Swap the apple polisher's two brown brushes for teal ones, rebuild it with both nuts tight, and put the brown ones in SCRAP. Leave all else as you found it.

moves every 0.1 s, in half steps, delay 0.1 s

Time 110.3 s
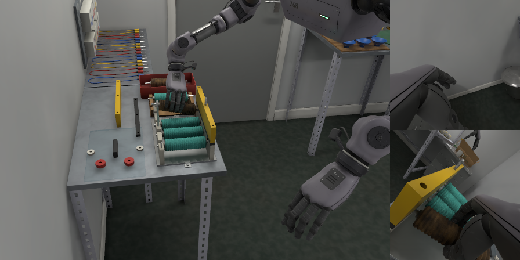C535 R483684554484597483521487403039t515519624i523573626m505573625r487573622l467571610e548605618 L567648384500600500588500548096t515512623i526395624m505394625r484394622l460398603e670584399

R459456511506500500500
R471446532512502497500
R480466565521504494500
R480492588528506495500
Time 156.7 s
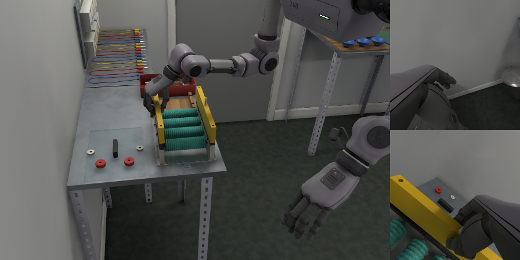C535 R468673526501600499404501472012t515532624i522559625m505558625r488557621l470556609e566634561 L567647384500600500588500548096t515512623i526395624m505394625r484394622l460398603e670584399

Rl498498500
Rl498499500
Rl498498500
R500498500498502501500l498498499
R499500498l498498499
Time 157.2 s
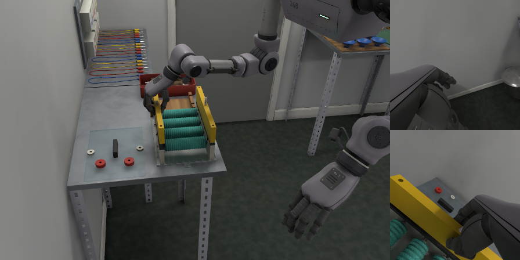C535 R468673526501600499404500473012t515532624i522559625m505558625r488557621l470555609e566634561 L567647384500600500588500548096t515512623i526395624m505394625r484394622l460398603e670584399

R500506500m500488494l498498500
R498510501l497500500
R498510501l497499500
R500510500l498498500
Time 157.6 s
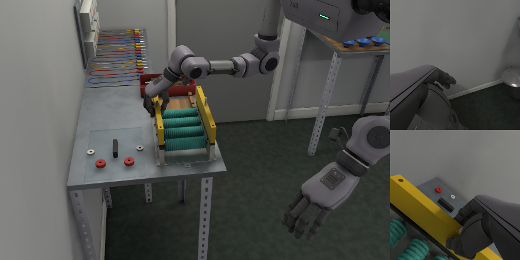C535 R467675526500600498404500473012t515532624i522559625m505558625r488557621l470556609e566634561 L567647384500600500588500548096t515512623i526395624m505394625r484394622l460398603e670584399

R500510500l497499500
R500508500l497498500
Rl497498499
Rl497498499
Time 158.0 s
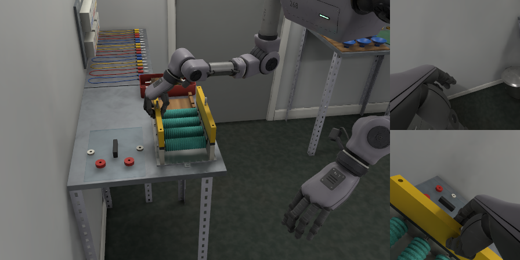C535 R468676526500600498404500473012t515532624i522559625m505558625r488557621l470555609e566634561 L567647384500600500588500548096t515512623i526395624m505394625r484394622l460398603e670584399

Rl497499500
Rl497500500
R500500500t501517494i499491497m500494497r500497499l499500500
Rt500499500i500499500m500499500r500499500
Ri500501500m500501500r500501500
Rl500501500
Rt500501500i500501500m500501500r500502500
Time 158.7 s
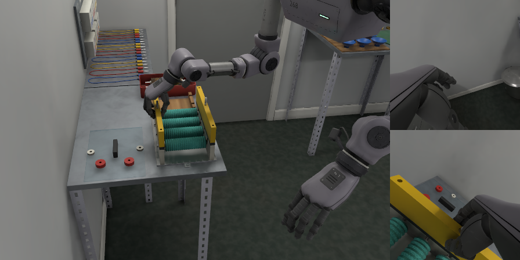C535 R468676526500600498404500473016t515529625i522561625m505559625r488558622l470556609e567634561 L567647384500600500588500548096t515512623i526395624m505394625r484394622l460398603e670584399

Rt500500499i500501500m500502500r500502500l500502500
Rt500497500i501505500m500506500r500505500l499505500
Rt499494500i501508500m500509500r499510500l498510500
Rt500491500i501511500m500511500r499510500l497514500
Ri501509500m500509500r499511500l497513500
